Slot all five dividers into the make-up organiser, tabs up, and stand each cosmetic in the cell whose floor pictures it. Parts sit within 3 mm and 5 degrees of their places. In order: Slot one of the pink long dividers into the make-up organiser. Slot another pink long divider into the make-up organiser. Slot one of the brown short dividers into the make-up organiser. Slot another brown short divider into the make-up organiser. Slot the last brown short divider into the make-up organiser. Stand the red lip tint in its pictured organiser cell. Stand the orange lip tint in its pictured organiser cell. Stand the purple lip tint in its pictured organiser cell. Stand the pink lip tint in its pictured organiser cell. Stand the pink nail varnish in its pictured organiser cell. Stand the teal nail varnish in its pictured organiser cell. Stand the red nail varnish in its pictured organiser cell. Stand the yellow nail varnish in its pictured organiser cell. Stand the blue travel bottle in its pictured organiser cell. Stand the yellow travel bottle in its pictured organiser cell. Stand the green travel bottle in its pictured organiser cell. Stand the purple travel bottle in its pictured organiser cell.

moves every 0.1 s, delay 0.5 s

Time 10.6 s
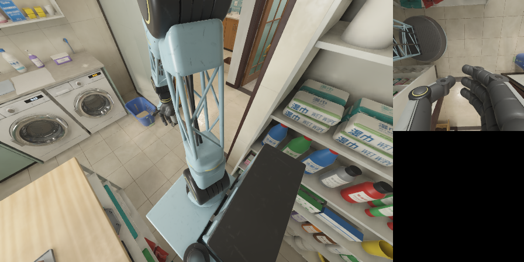C552 R463658390500600500434500575012t500481676i530516678m500516678r470516678e497505318 E449553

B500500472
B500500478
B500500483
R499500500 B500500489
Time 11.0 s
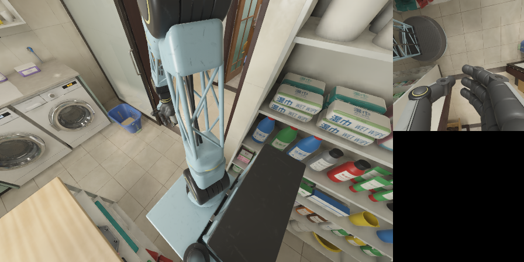C552 R463658390500600500434500575012t500481676i530516678m500516678r470516678e498505318 E449553

hold
B502500504
B505500514
B508500526
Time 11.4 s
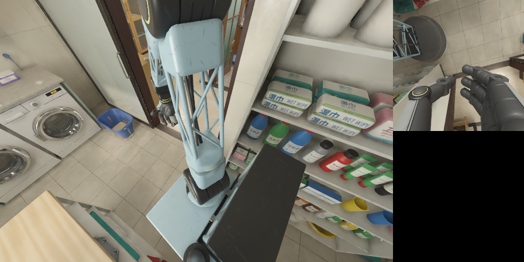C552 R463658390500600500434500575012t500481676i530516678m500516678r470516678e498505318 E449553

R499500499500499500500 B512500538
R499500499 B516501548
B519501557
B521501565
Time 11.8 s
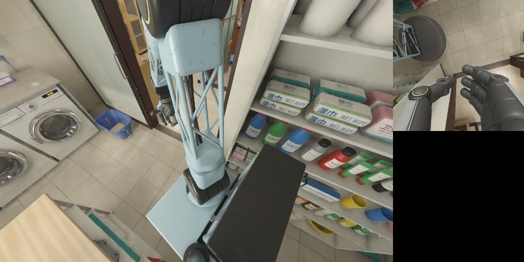C552 R463658390500600500434500575012t500481676i530516678m500516678r470516678e498505318 E449553

R500500499 B523502571
B525502576
B527502578
B527502579
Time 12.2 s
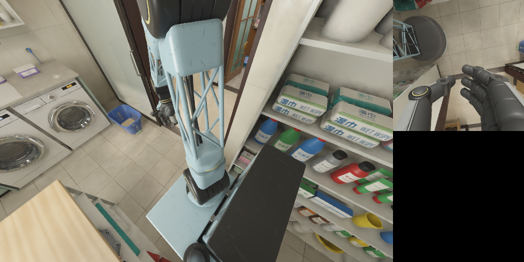C552 R462658390500600500434500575012t500481676i530516678m500516678r470516678e498505318 E449553

B527502580
B525502577
B524502573
B522502567
